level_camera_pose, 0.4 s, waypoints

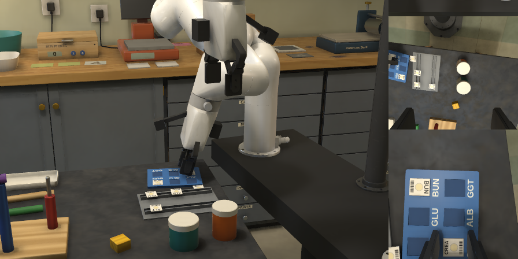R -20 500 1195, -28 96 -2, -11 -2 99, 36. L 52 234 942, 0 100 0, 34 0 -94, 89. Camera 536, 0 33 94, 100 0 0
R495625549472596498489498599036 L513558486500600500534500406089

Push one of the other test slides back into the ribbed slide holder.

R495624549472596498488499599032
